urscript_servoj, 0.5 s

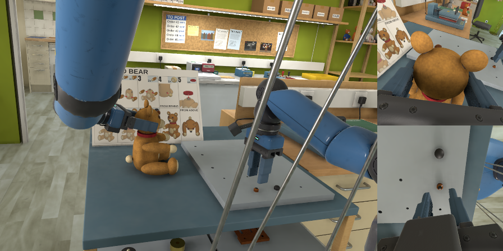R joints 6 -15 119 0 -104 89, 338 -240 68, 0 0 -100, -100 8 0, 32. L joints -4 33 44 74 -83 79, 606 -32 152, -1 -96 -30, -100 1 0, 81. Torso joints 744. Base. Camera -154 304 417, 80 -51 -31, -51 -85 8
servoj([0.0976, -0.2608, 2.0811, 0.0042, -1.8190, 1.5563]) # right
rq_move(168) # right
servoj([-0.0655, 0.5744, 0.7741, 1.2886, -1.4551, 1.3734]) # left
rq_move(35) # left
set_torso([0.744])
set_base([0.000, 0.000, 0.0000])

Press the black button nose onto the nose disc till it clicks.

servoj([0.0974, -0.2673, 1.9734, 0.0041, -1.7067, 1.5560]) # right
rq_move(255) # right
servoj([-0.0658, 0.5746, 0.7722, 1.2904, -1.4543, 1.3713]) # left
rq_move(61) # left
set_base([0.000, 0.000, 0.0005])
